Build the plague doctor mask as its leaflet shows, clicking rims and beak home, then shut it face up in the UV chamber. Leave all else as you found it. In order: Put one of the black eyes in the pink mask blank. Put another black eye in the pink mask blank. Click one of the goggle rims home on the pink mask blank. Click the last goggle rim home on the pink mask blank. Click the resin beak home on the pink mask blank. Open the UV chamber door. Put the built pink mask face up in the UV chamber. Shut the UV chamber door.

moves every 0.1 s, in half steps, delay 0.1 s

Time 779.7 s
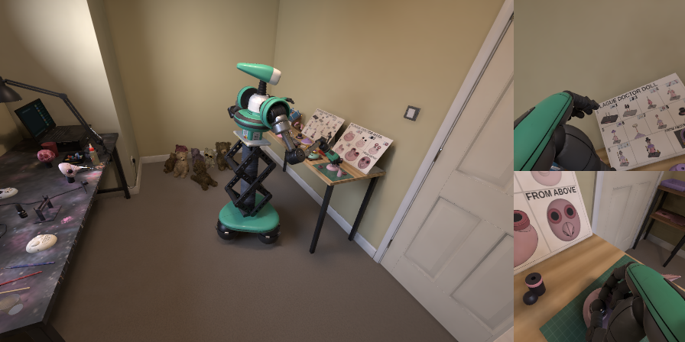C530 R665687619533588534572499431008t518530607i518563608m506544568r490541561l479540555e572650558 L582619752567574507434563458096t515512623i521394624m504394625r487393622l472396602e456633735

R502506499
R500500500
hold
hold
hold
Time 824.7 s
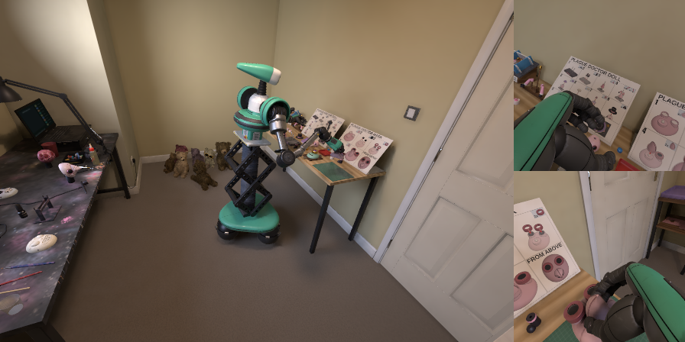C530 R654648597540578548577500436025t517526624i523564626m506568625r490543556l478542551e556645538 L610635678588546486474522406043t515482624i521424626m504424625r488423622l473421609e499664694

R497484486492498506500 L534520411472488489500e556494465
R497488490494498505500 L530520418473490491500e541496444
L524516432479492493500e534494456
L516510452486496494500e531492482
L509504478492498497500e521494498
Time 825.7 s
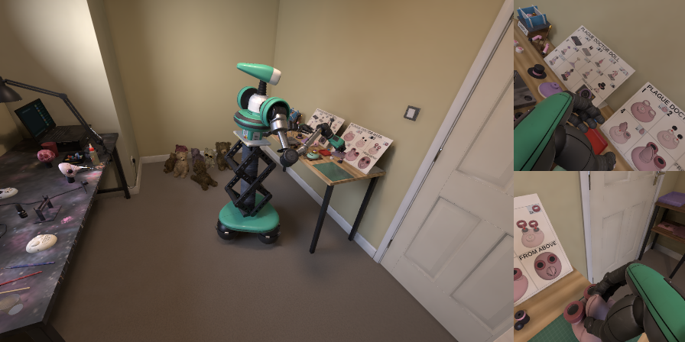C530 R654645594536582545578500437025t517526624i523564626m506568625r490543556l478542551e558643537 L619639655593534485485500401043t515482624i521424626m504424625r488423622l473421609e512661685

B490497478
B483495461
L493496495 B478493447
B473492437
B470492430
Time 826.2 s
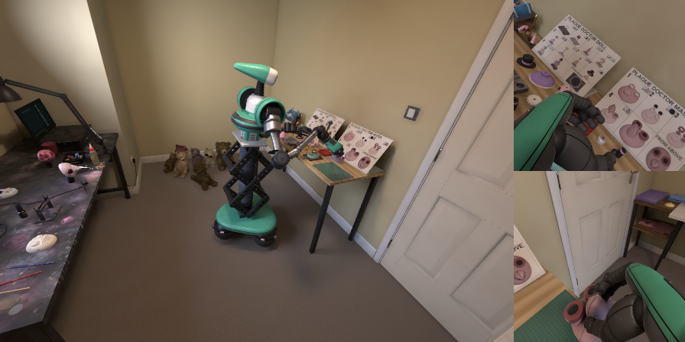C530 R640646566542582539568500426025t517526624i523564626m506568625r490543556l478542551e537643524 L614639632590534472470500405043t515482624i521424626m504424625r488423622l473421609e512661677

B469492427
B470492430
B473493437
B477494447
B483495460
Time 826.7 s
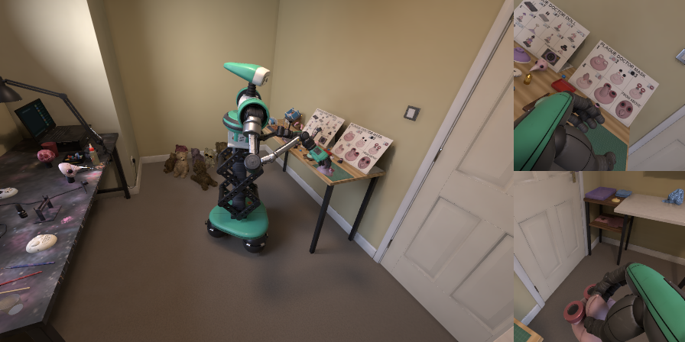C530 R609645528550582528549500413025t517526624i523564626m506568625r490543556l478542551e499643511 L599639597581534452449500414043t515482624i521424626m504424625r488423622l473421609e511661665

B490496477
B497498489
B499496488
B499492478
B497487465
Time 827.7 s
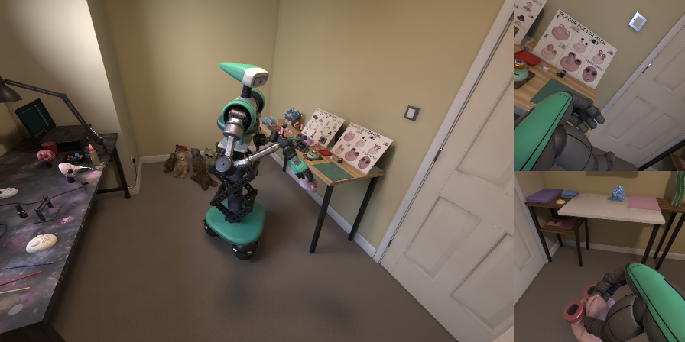C530 R572646483556582513522500402025t517526624i523564626m506568625r490543556l478542551e462643498 L583639553564534431426500432043t515482624i521424626m504424625r488423622l473421609e517661642

B492471420
L497500499 B491472421
B492473424
B492474429
B493477435
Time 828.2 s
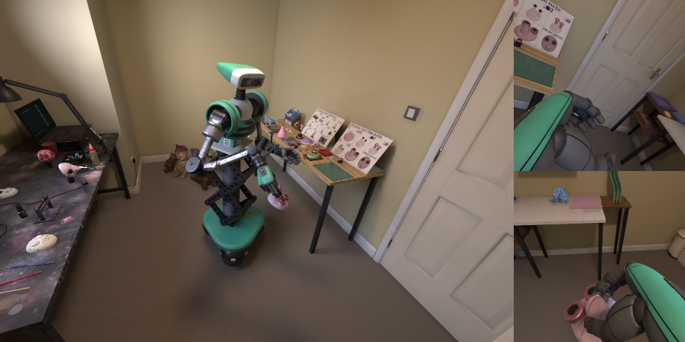C530 R527645449557582497494500400025t517526624i523564626m506568625r490543556l478542551e425643494 L557639513542534416411500455043t515482624i521424626m504424625r488423622l473421609e519661618

B494480445
B496484456
B497488468
B499494480
B500497491
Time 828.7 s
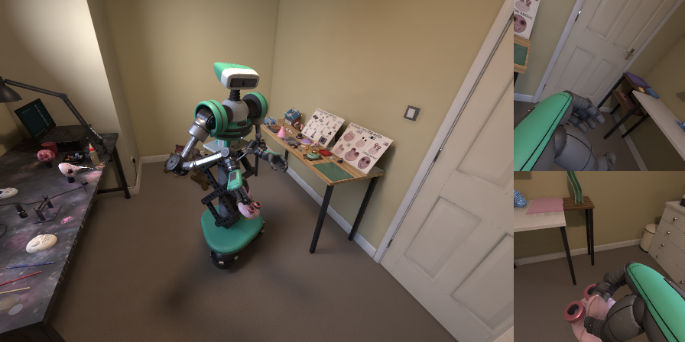C530 R500646437556582489480500402025t517526624i523564626m506568625r490543556l478542551e406643496 L539639496530534411405500469043t515482624i521424626m504424625r488423622l473421609e516661605

Rt502533487i498483494 B503497490
B508494480
R498500496 B513490467
B516485455
B520481444
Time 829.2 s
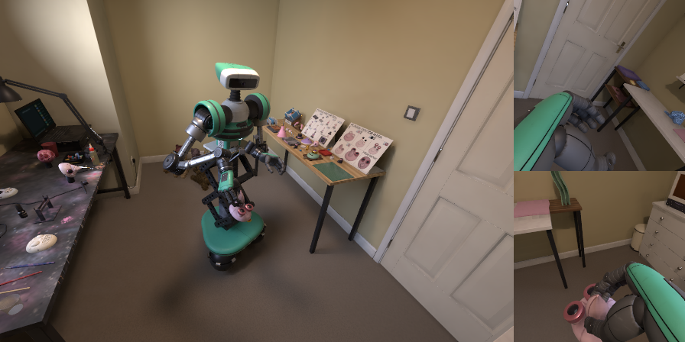C530 R488645429555582483471500404025t517526624i524564625m506568625r490543556l478542551e399643496 L532639484521534408403500478043t515482624i521424626m504424625r488423622l473421609e519661594

B523479435
B525477428
B526475423
B527474420
B527474420
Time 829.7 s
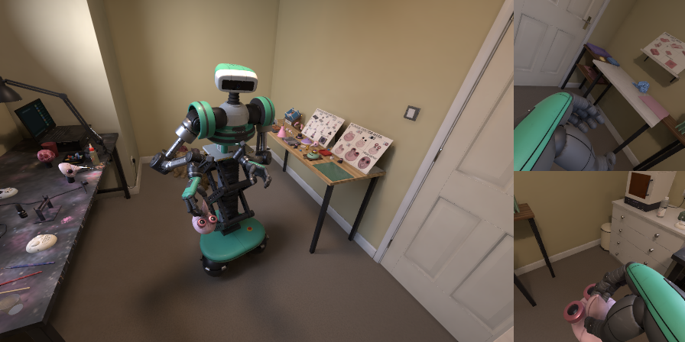C530 R449645410549582470447500415025t517526624i524564625m506568625r490543556l478542551e380643499 L505639453497534406400500504043t515482624i521424626m504424625r488423622l473421609e522661562

B527474422
B526476426
B524478432
B521481440
B518484450
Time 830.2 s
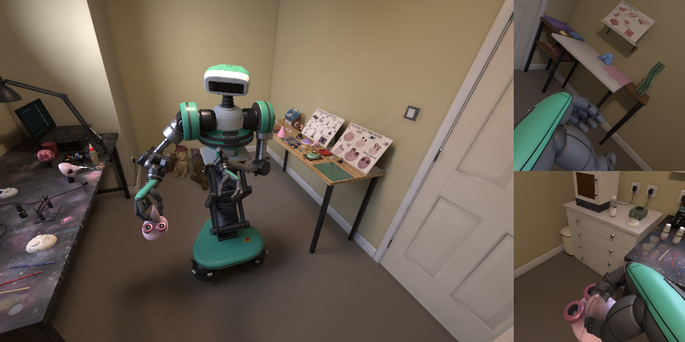C530 R406646403539582458427500431025t517526624i524564625m506568625r490543556l478542551e363643506 L472640429473534410404500529043t515482624i521424626m504424625r488423622l473421609e516661531

B514488461
B509492473
B505496486
B504499493
B507502489
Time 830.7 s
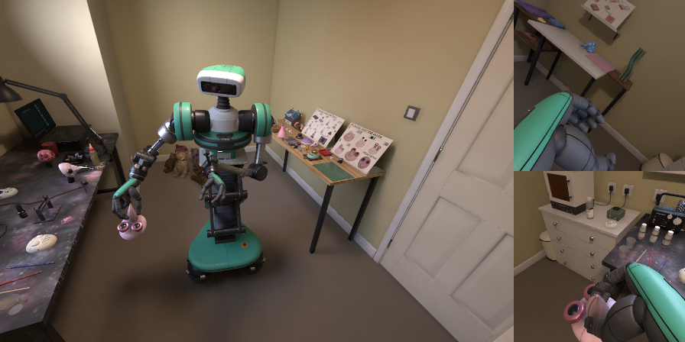C530 R392645403536582455421500438025t517526624i524564625m506568625r490543556l478542551e358643509 L459639424465534413407500537043t515482624i521424626m504424625r488423622l473421609e512661521

B513504478
B520505467
B527506458
B533507449
B537508441
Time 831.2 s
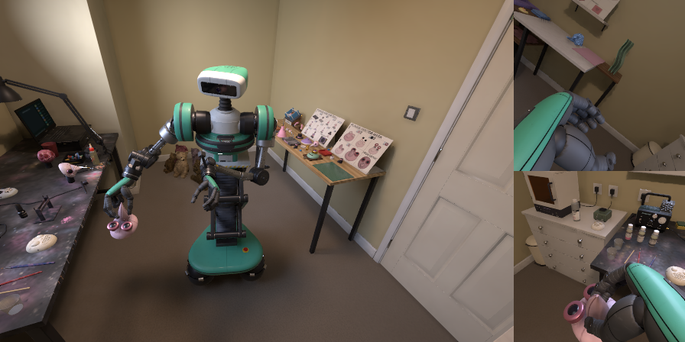C530 R380645402530582451414500449025t517526624i524564625m506568625r490543556l478542551e360643512 L450639414454534418413500549043t515482624i521424626m504424625r488423622l473421609e514661504

B540509434
B543509430
B545509427
B546509426
B546510427
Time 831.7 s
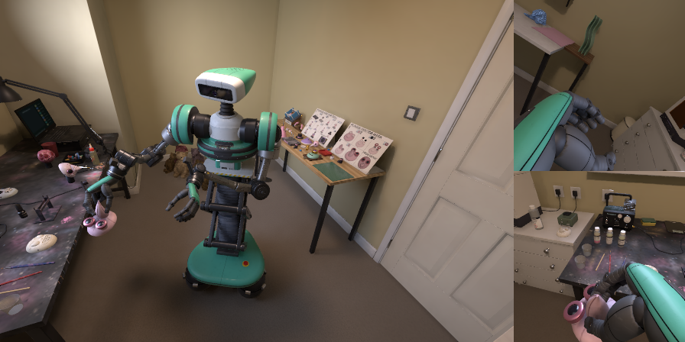C530 R357645406516582445404500472025t517526624i524564625m506568625r490543556l478542551e364643517 L427639399435534432428500569043t515482624i521424626m504424625r488423622l473421609e512661471

B544509430
B541509434
B537508439
B533507447
B528506456
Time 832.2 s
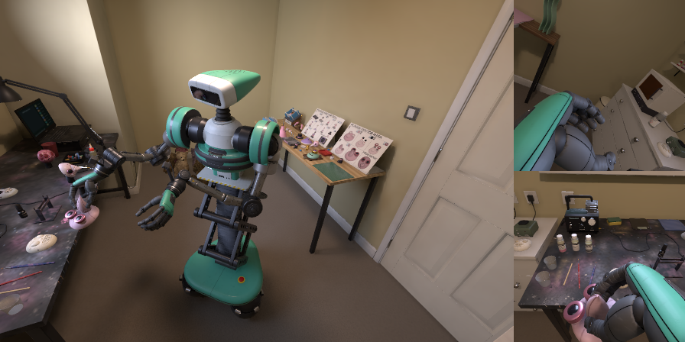C530 R335645414502582443400500496025t517526624i524564625m506568625r490543556l478542551e369643520 L402639391420534450447500585043t515482624i521424626m504424625r488423622l473421609e503661441

B521505466
B514504476
B508502488
hold
hold
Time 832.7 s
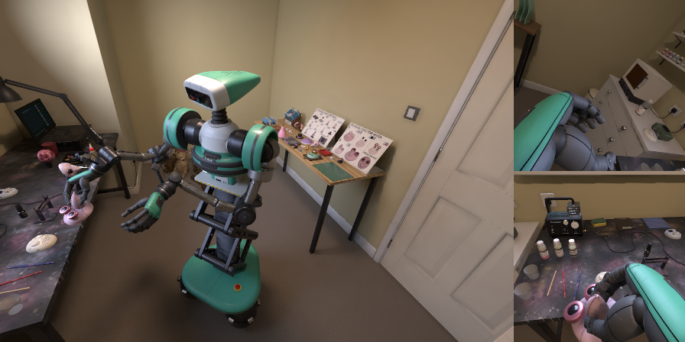C530 R330645416499582443400500502025t517526624i524564625m506568625r490543556l478542551e371643520 L396639389418534455452500588043t515482624i521424626m504424625r488423622l473421609e498661432

hold
hold
hold
B501501500
B503502499
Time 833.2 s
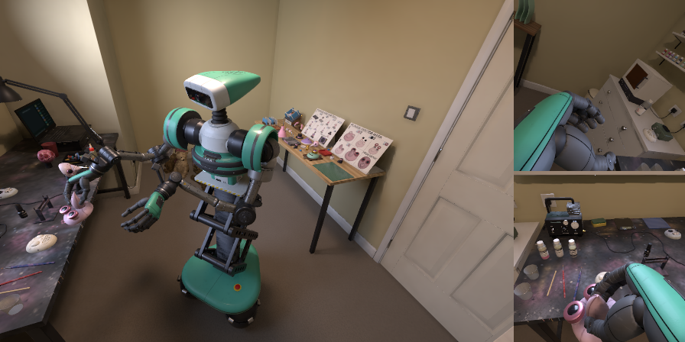C530 R331645416499582443400500502025t517526624i524564625m506568625r490543556l478542551e371643520 L396639389418534455452500588043t515482624i521424626m504424625r488423622l473421609e499661432

B506504498
B509507497
B512510496
B515512495
B518513494
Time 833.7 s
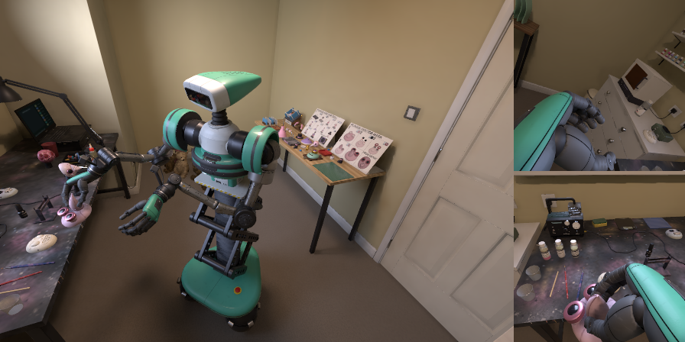C530 R331645412498582443400500503025t517526624i524564625m506568625r490543556l478542551e373643515 L396639384417534456453500588043t515482624i521424626m504424625r488423622l473421609e499661425

B520515493
B523518492
B526520491
B529522491
B532524490
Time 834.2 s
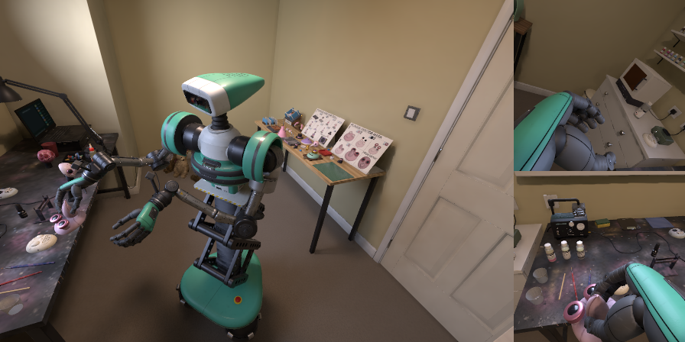C530 R332645399496582443400500506025t517526624i524564625m506568625r490543556l478542551e377643502 L396639369416534458456500590043t515482624i521424626m504424625r488423622l473421609e500661409

B534526489
B536528488
B538529487
B541530487
B542532486
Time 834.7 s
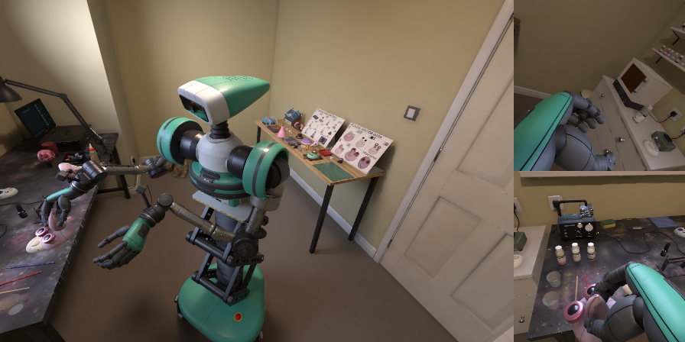C530 R333645383494582443401500510025t517526624i524564625m506568625r490543556l478542551e382643483 L396639351414534462459500591043t515482624i521424626m504424625r488423622l473421609e502661384

B544534486
B546534485
B547535485
B548536484
B549537484
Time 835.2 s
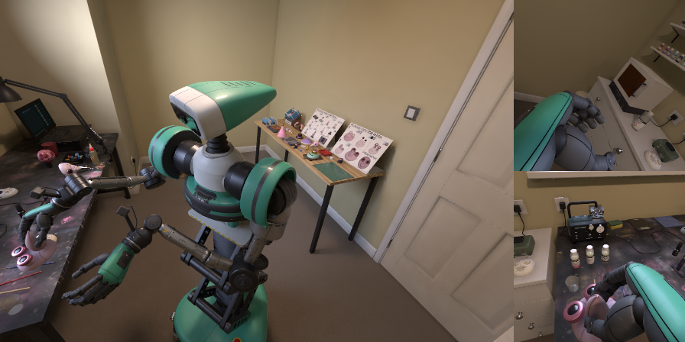C530 R333645361491582443401500516025t517526624i524564625m506568625r490543556l478542551e388643458 L394639325412534467464500593043t515482624i521424626m504424625r488423622l473421609e502661353

B550537484
B550538484
B551538483
B551539483
B552539483
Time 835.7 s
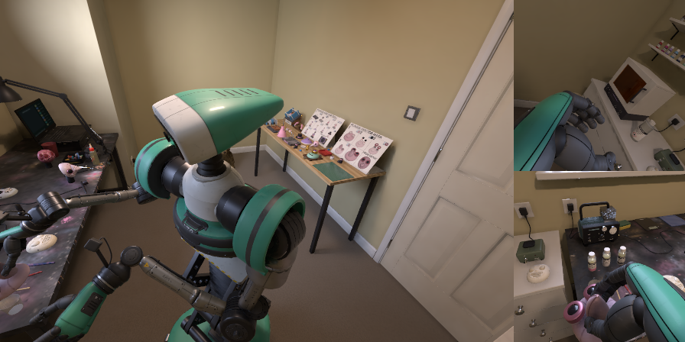C530 R332645337488582444402500522025t517526624i524564625m506568625r490543556l478542551e392643430 L391639297410534472470500595043t515482624i521424626m504424625r488423622l473421609e500661319

B552539483
B551538483
B550538484
B550537484
B549537484
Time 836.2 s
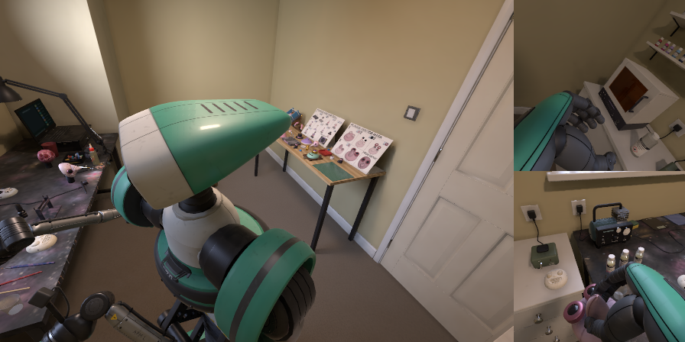C530 R329645313484582445404500528025t517526624i524564625m506568625r490543556l478542551e395643402 L385639270409534477476500597043t515482624i521424626m504424625r488423622l473421609e496661284

B548536484
B547535485
B545534485
B543533486
B542532486
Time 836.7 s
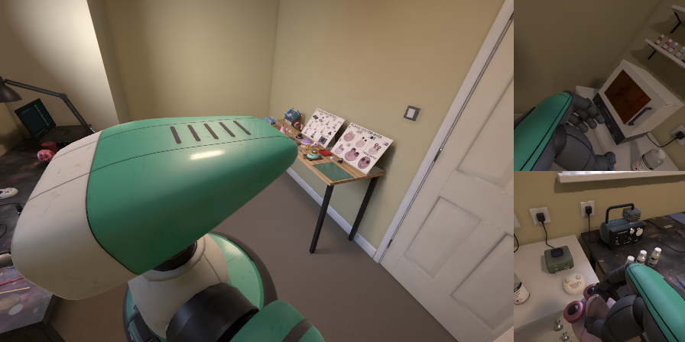C530 R326646291481582446406500533025t517526624i524564625m506568625r490543556l478542551e396643377 L379640245408534483481500598043t515482624i521424626m504424625r488423622l473421609e490661253

B541530487
B538529487
B536527488
B534526489
B532524490
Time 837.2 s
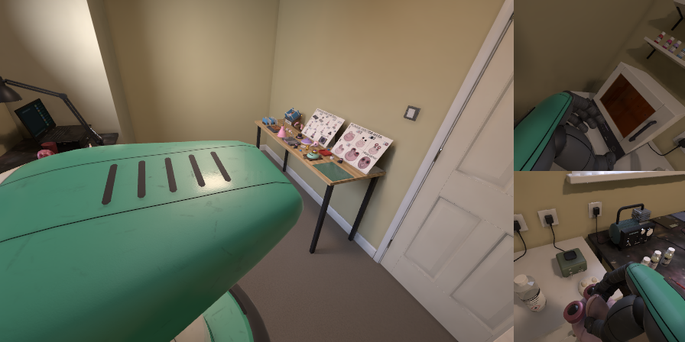C530 R322645273479582447407500537025t517526624i524564625m506568625r490543556l478542551e396643356 L373639225407534487486500599043t515482624i521424626m504424625r488423622l473421609e484661228

B529522491
B526520491
B523518492
B520516493
B518513495
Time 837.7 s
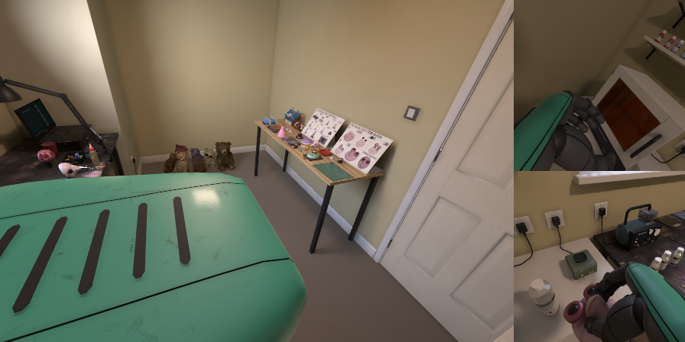C530 R319645261477582447408500540025t517526624i524564625m506568625r490543556l478542551e396643342 L369639212407534490489500599043t515482624i521424626m504424625r488423622l473421609e480661212

B515511495
B512509496
B509507497
B506505498
hold
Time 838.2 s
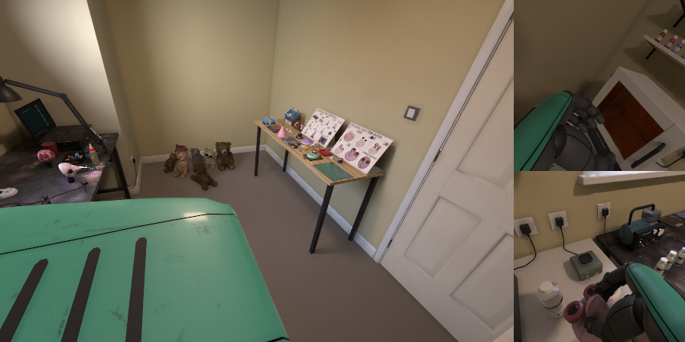C530 R317646256477582448409500541025t517526624i524564625m506568625r490543556l478542551e395643336 L366639206406534491490500600043t515482624i521424626m504424625r488423622l473421609e478661204

hold
hold
hold
hold
hold
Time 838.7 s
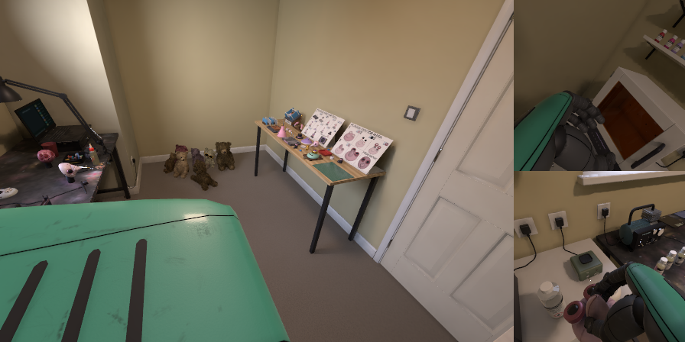C530 R317645256476582448409500541025t517526624i524564625m506568625r490543556l478542551e395643336 L366639206406534491490500600043t515482624i521424626m504424625r488423622l473421609e478661204

hold
hold
L479506499500502500500t500499500i500502500m500501500r500502500l500501500e483492484
L454514498500506500500t500495500i500505500m500505500r500505500l500505500e463484467
L428520496500508500500i500505500r500505500e443470448
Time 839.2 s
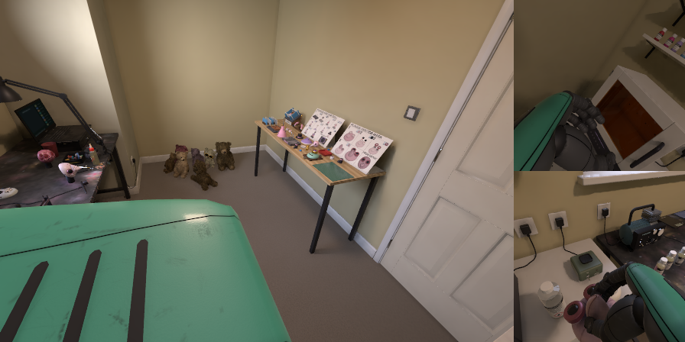C530 R317645256476582448409500541025t517526624i524564625m506568625r490543556l478542551e395643336 L362641206406534492492500600041t515481624i521426626m504425625r488425622l473422609e474660201

L411526496500510500500m500505500r500504500l500505500e430458441
L401528494500512500500t500497500i500503500m500501500e424444442
L399530495502514499500t500499500i500501500m500501500e424438451
L400528497502514499500t500496500i500503500m500501500e423430463
L404528497502512499500t499500500i500499500m500501500e426428477
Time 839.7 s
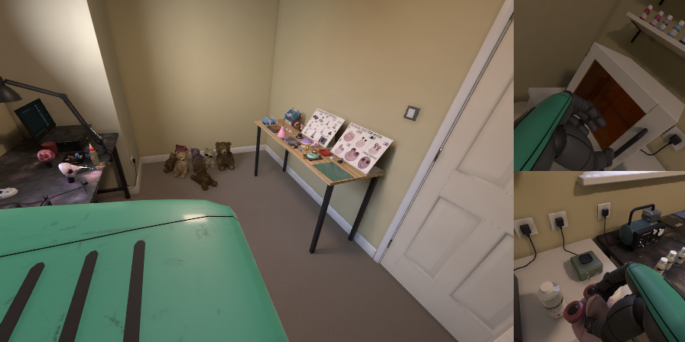C530 R317645256476582448409500541025t517526624i524564625m506568625r490543556l478542551e395643336 L337649205406534502502500600031t515476624i521431626m504429625r488429622l473427609e455646189

L419522498500508500500t500501500e434432493
L436520501e445442505
L452516502t500501500e457454513
L463512503e469470518
L479506502e485486514
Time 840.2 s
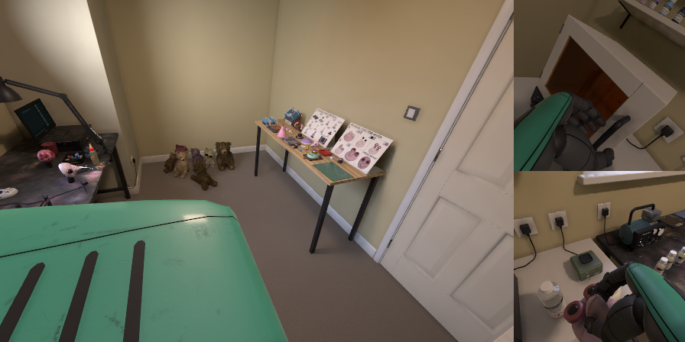C530 R317646256476582448409500541025t517526624i524564625m506568625r490543556l478542551e395644336 L321654205406533505505500600032t515477624i521429626m504430625r488429622l473427609e441632190

Le496496506
hold
hold
hold
Rt503532488i498483493 Lt500498500i500503500m500502500r500503500l500503500
Lt500495500i500506500m500505500r500505500l500505500
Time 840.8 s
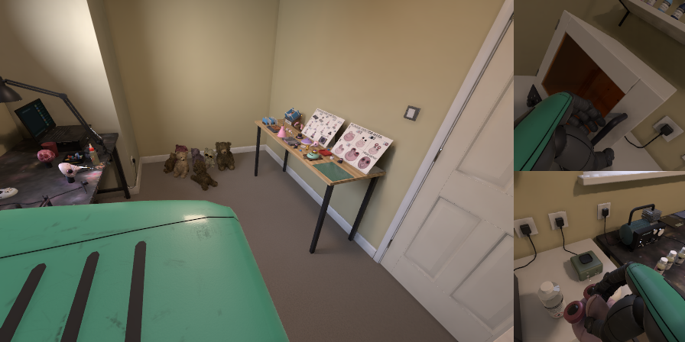C530 R317645256476582448409500541025t517526624i524564625m506568625r490543556l478542551e395643336 L320655205406534505506500600032t515477624i521430626m504430625r488429622l473428609e441632191

Lr500505500l500505500
Lt500496500i500506500m500505500r500505500l500505500
Lt500496500i500506500m500505500r500505500l500505500
Lt500496500i500506500m500505500r500505500l500505500
Lt500496500i500506500m500505500r500505500l500505500
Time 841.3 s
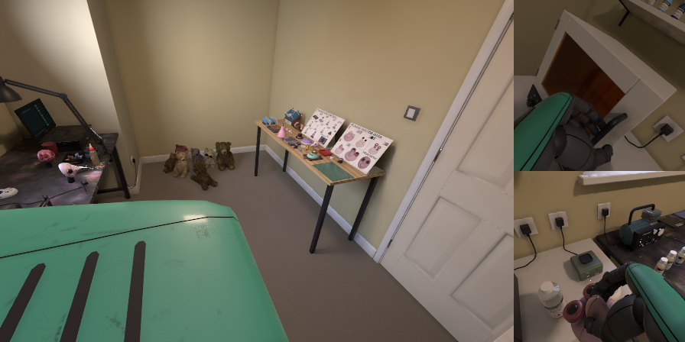C530 R317645256477582448409500541025t517526624i525563625m506568625r490543556l478542551e395643336 L320655205406534505506500600016t515470624i521439626m504438625r488438622l473436609e441632191

Lt500496500i500506500m500505500r500505500l500505500
Lt500496500i500506500m500505500r500505500l500505500
Lt500496500i500507500m500505500r500505500l500505500
Lt500496500m500500499r500500499l500505500
Lt500496500i500503499m500499499r500499500l500505500
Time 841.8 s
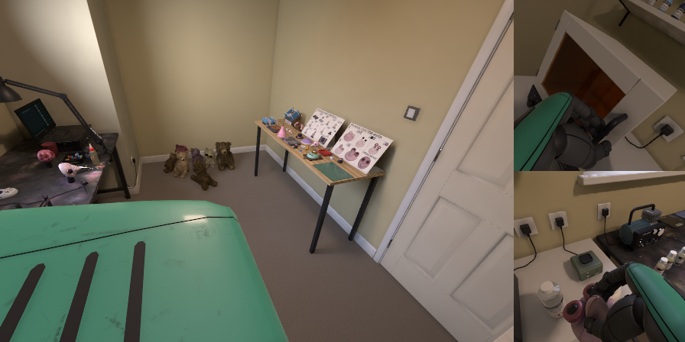C530 R317645256477582448409500541025t517526624i525563625m506568625r490543556l478542551e395643336 L320655205406534505505500600005t515465624i521446626m504443626r487443622l472443609e441632191

R502500499 L503498505500502500500t500495500i500502499m500498500
R504502491498500501500 L521498507500510500500t500499499i500505498m500500501l500504500
R511506481496500502500 L544498507500518500500t500494498i499508498m500502500r500501499l500504500
R518510469495502503500 L570500505500528500500t501489495i499512496m500504498r500503499e570536425
R524514459493502504500 L589498503500534500500t502485494i499513495m500505497e592540416
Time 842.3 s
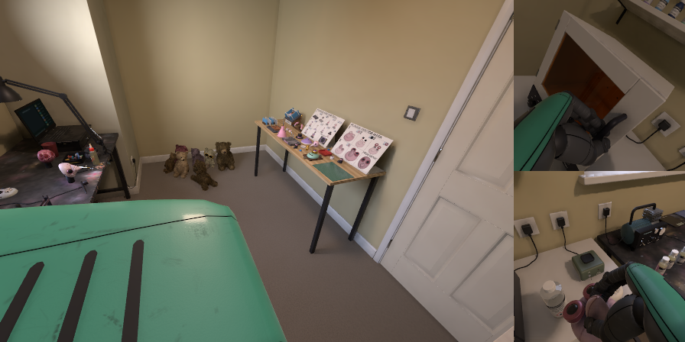C530 R318647254476581446409500541025t517526624i525563625m506568625r490543556l478542551e396645334 L326655206407534513514500599001t515461624i521448626m504443625r487442622l472449609e449636181

R529516450492502506500 L601498496501538502500i499512495m500503498e604530409
R530520444490502507500 L602498489499540503500t502485495i498511496e614524416
R529520441489502505500 L601496478499540503500m500502500r500502499
R530522440489502505500 L599496470498540501500
R531520442489502505500t504533487 L597496462498542501500
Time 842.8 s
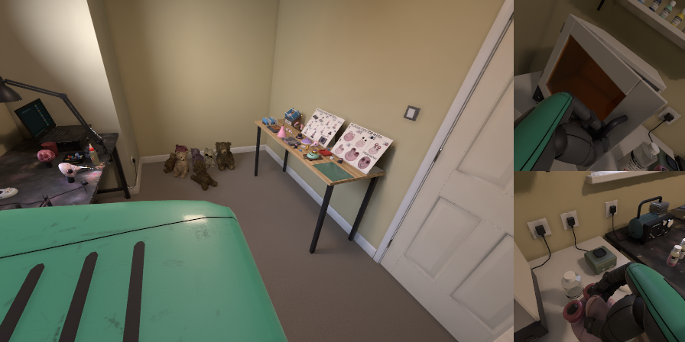C530 R325651240471575440410499543025t517526624i525563625m506568625r490543556l478542551e398651327 L352655205417534544546500589000t515461624i521449626m504445624r487444621l472450609e477640160

R531522442490502507500e513522469 L594496455499542503500e610440425
R531520442490502507500e512520467 L589496446501540502500
R531522442489502505500e516520465 L586496439500540500500
R531522442489502505500 L579496431498540501500
R531520442489502505500 L574494425499542503500
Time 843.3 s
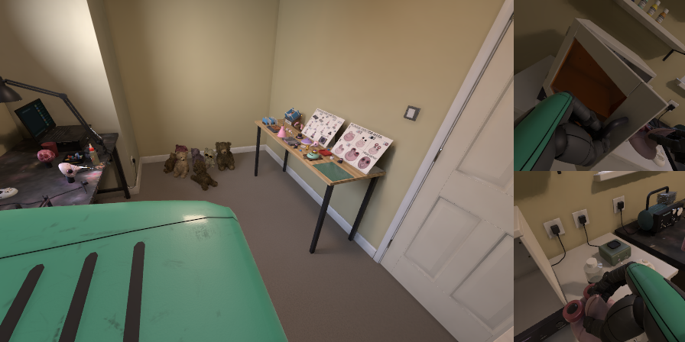C530 R333657224466568435411499545025t518526624i525563625m506567625r490543556l478542551e402657318 L376655193438535570575500567000t515462624i521449626m504446624r487444621l472450609e503622144

R531522442489502505500 L566494418499540503500
R529522443489502505500 L561494411500540500500
R529520443490502507500e517514462 L551494405500540500500
R529520445490502507500e514512466 L545492402498540501500e494470492
R527518451491500504500 L536492399498538501500
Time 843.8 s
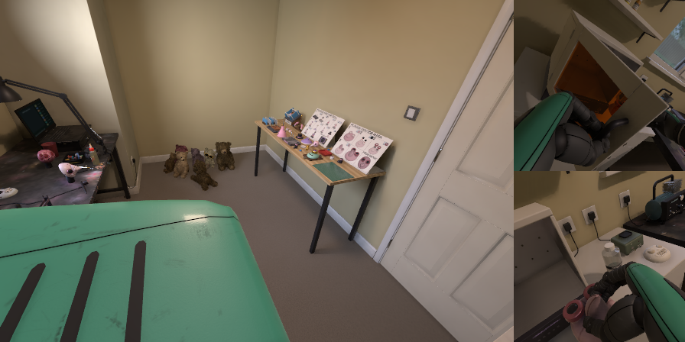C530 R340662209461559430412498547025t518526624i525563625m506567625r490543556l478542551e407661307 L393655173466534588593500536000t515462624i521450626m504446624r487445621l472450609e509608140

R522516460493500504500 L528494403498536501500
R516512470495500503500t501533488 L516492420498530501500
R512508479495500503500 L509494442500522500500
R506502490 L502492468500512500500
hold
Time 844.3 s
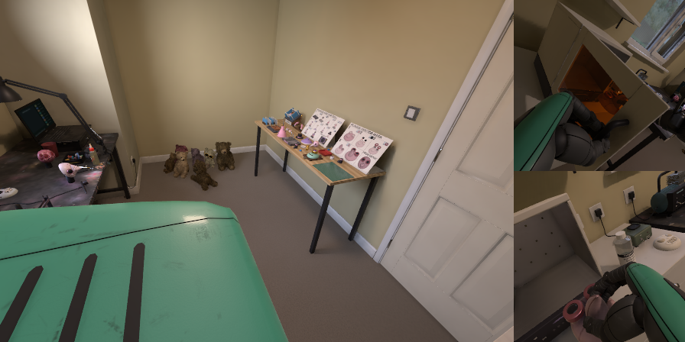C530 R345665200459554426412498547025t518526625i525563625m506567625r490543556l478542551e410663302 L400655154490534594599499511000t515462624i521450626m504446624r487445621l472450609e500608139

hold
hold
L499496498
hold
R496500491t502530490i497486495m499485495 Lt504483494m500501499
R485500474t501527491i497487496m499487496
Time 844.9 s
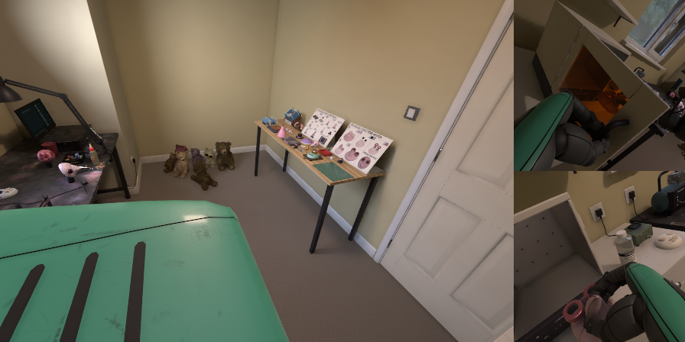C530 R345665199459554426412498547025t518525625i525563625m506567625r490543556l478542551e410663301 L400655153491534594600499510000t515462624i521450626m504446624r487445621l472450609e499608139

R472498454t501525492i497488496m499488496
R461498435t501524493i498489496m500489496e455488437
R446498429t500523493e437478433
R430500432t500522493e437472433
R421500441t500522494e433462442
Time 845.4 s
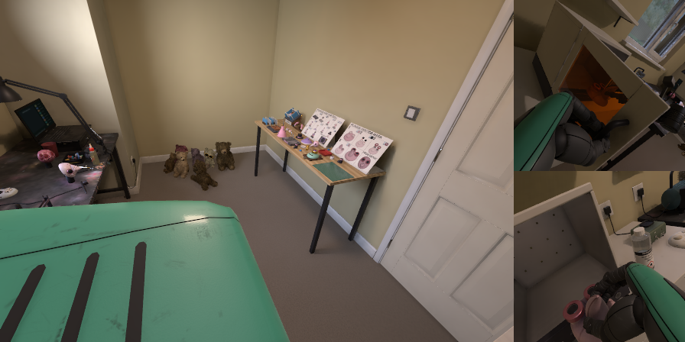C530 R335666185459554426412498547025t517525625i524564625m506567625r490543556l478542551e399659286 L400655153491534594599499510000t515462624i521450626m504446624r487445621l472450609e499608139

R415498451t500521494i498490497m500490496e436460449
R408498459e445458449
R409502461e445452449
R412500463i499490497e451448451
R420502471e464454451
